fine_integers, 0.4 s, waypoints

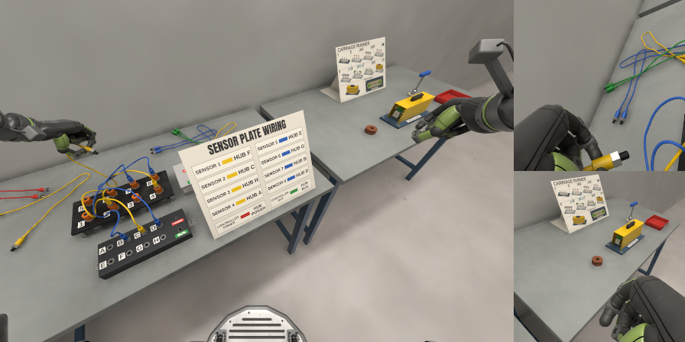R 468 -361 340, 29 37 -88, 77 -63 -1, 11, tips 17 29 106, 17 65 108, 6 44 74, -10 40 66, -22 39 60. L 555 523 208, 10 -1 -99, -96 27 -10, 2, tips 19 -34 106, 18 -57 108, 7 -45 62, -10 -43 56, -22 -42 51. Base. Head 0 48. Camera 101 0 620, 67 0 -74, 0 -100 0
46812,-36054,34042,-25842,-12202,-6388,1055,1738,2896,10595,1750,6535,10760,600,4367,7371,-1001,4027,6578,-2157,3902,5955,55525,52295,20802,-18539,24445,-1105,163,1855,-3442,10596,1849,-5670,10764,669,-4540,6237,-1014,-4343,5578,-2221,-4222,5096,0,0,0,5,8387

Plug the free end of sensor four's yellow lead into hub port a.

46795,-36038,34056,-25841,-12192,-6368,1121,1740,2888,10597,1745,6490,10752,596,4384,7400,-1003,4032,6564,-2146,3920,5933,49549,49927,19621,-12625,25870,-1445,14,1993,-5004,9681,2154,-4229,9887,671,-4542,6229,-1033,-4322,5593,-2189,-4228,5110,8,-3,0,-10,8372
